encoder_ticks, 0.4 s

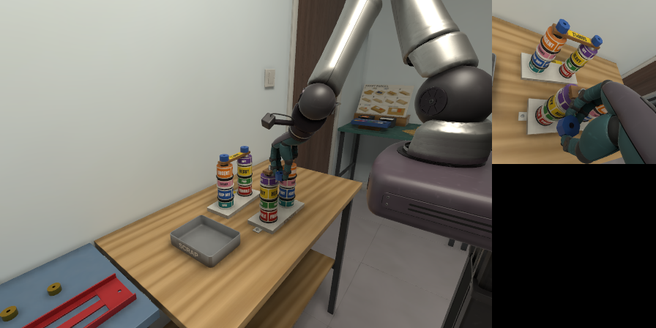R joints 31 36 54 140 72 -54 -41, 392 30 1010, -1 0 -100, 86 -51 -1, 23, tips 14 28 124, 24 67 125, 6 65 125, -10 43 56, -22 42 51. Torso joints 815. Base. Camera 61 599 1283, 59 -73 -35, -78 -63 0
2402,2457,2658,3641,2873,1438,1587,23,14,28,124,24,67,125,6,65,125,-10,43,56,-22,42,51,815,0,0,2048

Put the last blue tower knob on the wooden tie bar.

2591,2318,2693,3625,2814,1730,1329,8,16,44,119,23,57,124,6,59,122,-10,43,56,-21,41,51,816,0,0,2048
